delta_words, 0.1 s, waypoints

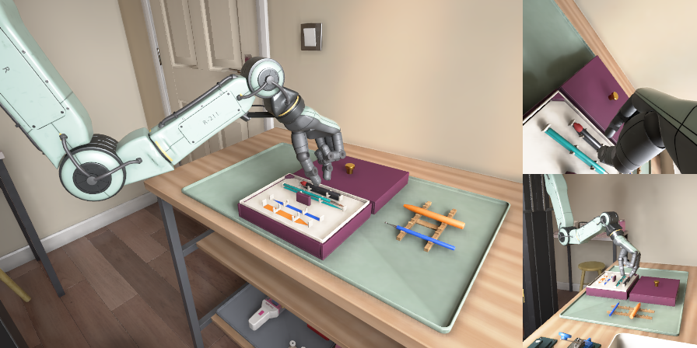R 114 335 649, 18 94 -29, 74 6 67, 7, tips 19 37 149, 21 75 150, 8 53 89, -13 49 79. Camera 422, -3 45 89, 100 7 0

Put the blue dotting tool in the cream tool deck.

R right 98 up 20 near 90 tipaway 16 ccw 1 tipright 8 open 1t500500500i499501500m500500500r500500500
